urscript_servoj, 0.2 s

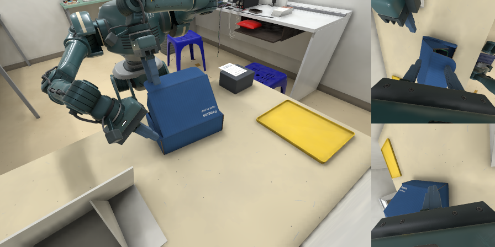R joints 76 27 -51 56 91 -87 21, 632 -148 126, 13 59 -79, 11 -80 -59, 0. L joints 111 -1 -88 73 91 -92 -16, 499 -81 222, 34 0 -94, -94 0 -34, 58. Torso joints 246. Base. Camera 1021 -218 518, -67 30 -68, 46 89 -7
servoj([1.3273, 0.4660, -0.8880, 0.9782, 1.5890, -1.5130, 0.3590]) # right
rq_move(255) # right
servoj([1.9428, -0.0244, -1.5423, 1.2732, 1.5885, -1.6082, -0.2713]) # left
rq_move(121) # left
set_torso([0.246])
set_base([0.000, 0.000, 0.0000])

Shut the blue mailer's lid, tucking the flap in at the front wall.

servoj([1.2842, 0.4372, -0.9021, 0.9925, 1.5557, -1.4553, 0.3729]) # right
rq_move(254) # right
servoj([1.9425, -0.0237, -1.5431, 1.2751, 1.5872, -1.6076, -0.2707]) # left
set_base([0.000, 0.000, -0.0001])
